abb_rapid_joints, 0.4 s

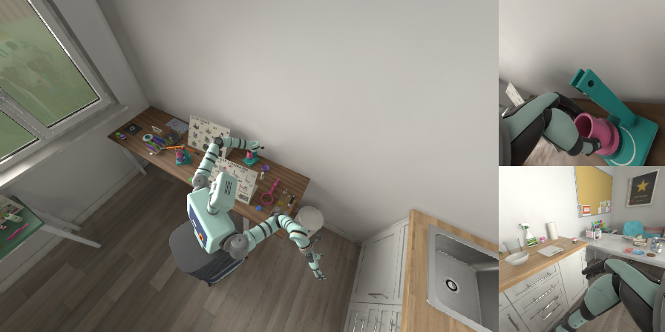R joints 88 13 50 123 -45 -113 84, 395 -544 382, 55 -52 -66, -69 -72 -2, 81, tips 13 -10 103, 18 89 104, 3 90 105. L joints 112 67 -109 79 -135 103 -95, 625 402 137, 0 1 -100, -15 -99 0, 38, tips 14 -12 104, 17 -62 105, 3 -63 105. Torso joints 146. Base. Camera 24 -433 1370, 34 47 -82, 83 -56 2
T_ROB_R: MoveAbsJ [88.1,13.0,50.0,123.0,-45.1,-112.8,83.7], vmax, fine, tool0;
T_ROB_R: g_MoveTo 80.6;
T_ROB_R: Set_thumb [12.7,-10.4,103.3];
T_ROB_R: Set_index [17.8,89.0,104.3];
T_ROB_R: Set_middle [3.4,89.6,105.3];
T_ROB_L: MoveAbsJ [112.2,66.8,-109.0,79.4,-134.6,102.9,-94.7], vmax, fine, tool0;
T_ROB_L: g_MoveTo 37.7;
T_ROB_L: Set_thumb [14.4,-12.1,104.5];
T_ROB_L: Set_index [17.4,-62.2,105.2];
T_ROB_L: Set_middle [3.2,-62.5,105.3];
Set_torso [145.6];
Set_base [0.0,0.0,0.0];

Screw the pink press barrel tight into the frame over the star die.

T_ROB_R: MoveAbsJ [88.0,13.0,50.0,122.9,-45.1,-112.8,83.8], vmax, fine, tool0;
T_ROB_R: Set_thumb [12.6,-10.3,103.3];
T_ROB_L: MoveAbsJ [111.0,75.1,-106.5,89.9,-136.5,87.7,-102.9], vmax, fine, tool0;
T_ROB_L: g_MoveTo 37.2;
T_ROB_L: Set_thumb [14.5,-11.1,104.5];
T_ROB_L: Set_index [16.7,-62.6,105.3];
T_ROB_L: Set_middle [3.0,-63.8,105.2];
